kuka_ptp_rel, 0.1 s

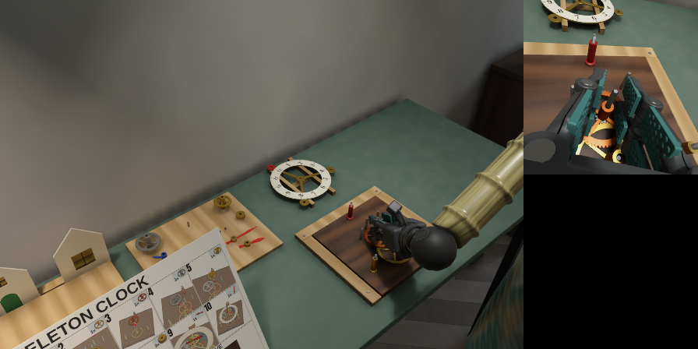R joints 83 55 48 132 -2 87 124, 602 -295 72, 79 -28 -55, -33 -94 0, 23. Torso joints 827. Base. Camera 80 381 918, 65 -41 -64, -56 -83 -3

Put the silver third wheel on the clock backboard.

PTP_REL {A1 0.35, A2 0.18, A3 0.08, A4 0.34, A5 0.28, A6 0.07, A7 -0.26}
